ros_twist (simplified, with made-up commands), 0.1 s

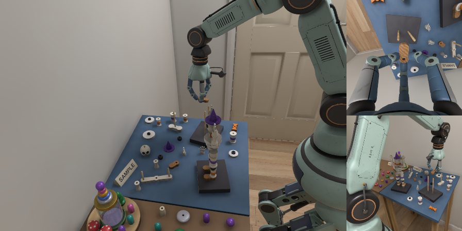R 440 -108 996, 2 8 -100, 64 76 7, 17, tips 0 -19 146, 15 8 147, -12 6 147. Base. Camera 303 760 1549, 23 -78 -59, -97 -23 -8

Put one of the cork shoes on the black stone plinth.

twist: {linear: {x: -0.001, y: -0.029, z: -0.053}, angular: {x: -0.04, y: 0.03, z: -0.17}}
gripper: {position: 0.001}
thumb: {thumb_x: 0.000, thumb_y: 0.000, thumb_z: 0.000}
index: {index_x: 0.000, index_y: 0.000, index_z: 0.000}
middle: {middle_x: 0.000, middle_y: 0.000, middle_z: 0.000}
cmd_vel: {linear: {x: 0.000, y: 0.000}, angular: {z: 0.00}}
